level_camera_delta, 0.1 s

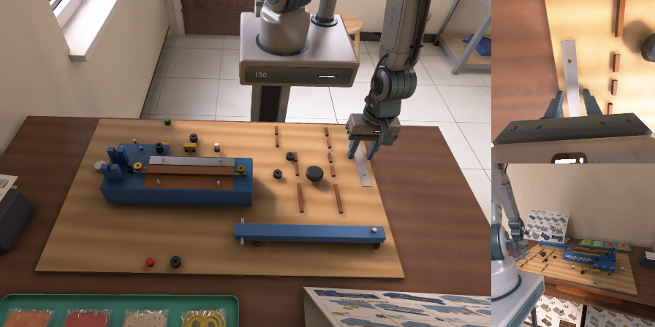R 314 624 547, 0 100 0, -100 0 1, 38. Base. Camera 646, 2 77 63, 100 -3 0

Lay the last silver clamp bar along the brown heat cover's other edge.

R500500501500500500474 B500500500
